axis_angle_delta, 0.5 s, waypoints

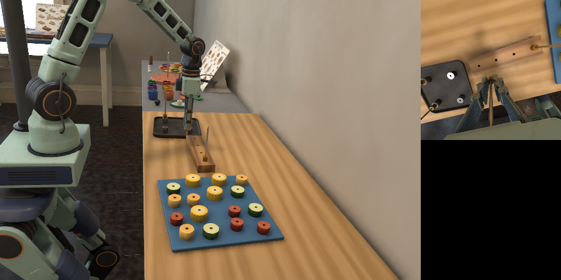R 439 203 106, 0 0 -100, 0 -100 0, 15. Base. Camera 278 -940 578, 20 89 -42, 98 -17 9

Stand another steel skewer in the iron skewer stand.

position: -5.8 11.4 -0.9; rotation: 0.78 0.63 -0.05 0.2; gripper: 0.9
base: 0.0 0.0 0.0
